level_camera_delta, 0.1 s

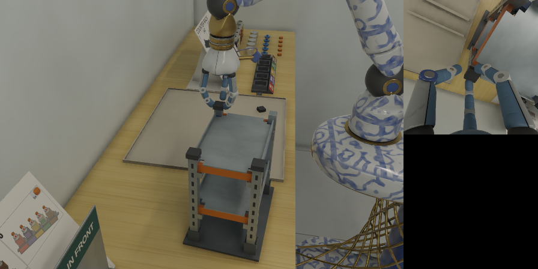R 44 468 869, -1 100 3, -33 3 -94, 29, tips 0 -28 146, 19 6 149, -19 7 150. Base. Camera 749, 0 55 84, 100 0 0

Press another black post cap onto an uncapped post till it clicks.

R500501500500500500504t500497500i502501500m499501500 B500500500
